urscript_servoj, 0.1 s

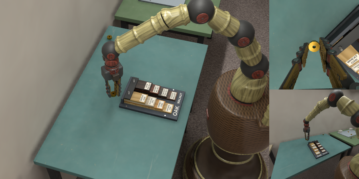R joints -2 28 17 80 0 55 -115, 696 32 99, 2 1 -100, -89 -46 -2, 28. Torso joints 158. Base. Camera 580 1215 1487, 1 -65 -76, -100 0 -1
servoj([-0.0435, 0.4848, 0.2910, 1.3909, 0.0080, 0.9517, -2.0094])
rq_move(201)
set_torso([0.158])
set_base([0.000, 0.000, 0.0000])

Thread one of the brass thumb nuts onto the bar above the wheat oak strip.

servoj([-0.0319, 0.3854, 0.3125, 1.4856, 0.0031, 0.9467, -2.4369])
rq_move(254)
set_base([0.000, 0.000, 0.0001])
